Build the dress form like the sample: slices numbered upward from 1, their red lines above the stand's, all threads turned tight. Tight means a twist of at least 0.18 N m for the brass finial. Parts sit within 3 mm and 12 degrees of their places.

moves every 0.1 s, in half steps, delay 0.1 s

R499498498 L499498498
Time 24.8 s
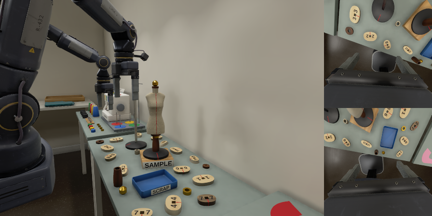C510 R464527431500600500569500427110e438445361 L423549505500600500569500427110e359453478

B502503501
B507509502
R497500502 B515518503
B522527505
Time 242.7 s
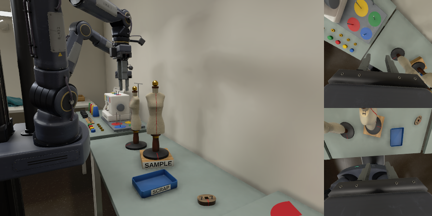C510 R457510457500600500548500412044e423443386 L432533585500600500585500447044e388447526

hold
hold
hold
hold
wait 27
done
